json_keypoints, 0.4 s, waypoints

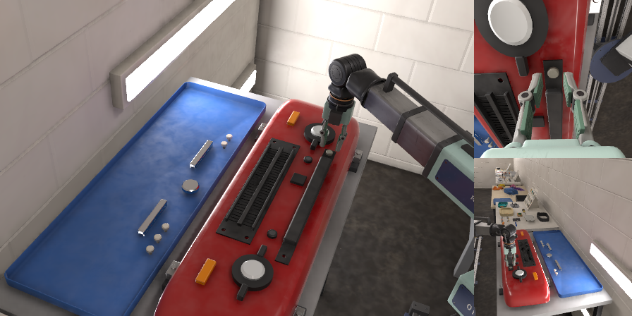R 117 -633 109, 0 0 -100, -66 75 0, 31. Base. Camera 917 268 1006, -38 -67 -64, -89 45 6
{"arm": {"points": [117.2, -632.8, 229.3, 134.0, -651.9, 109.4, 100.7, -613.9, 109.3]}, "base": [0.0, 0.0, 0.000]}

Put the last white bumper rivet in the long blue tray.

{"arm": {"points": [117.3, -633.0, 205.6, 134.0, -652.0, 85.6, 100.7, -614.0, 85.6]}}
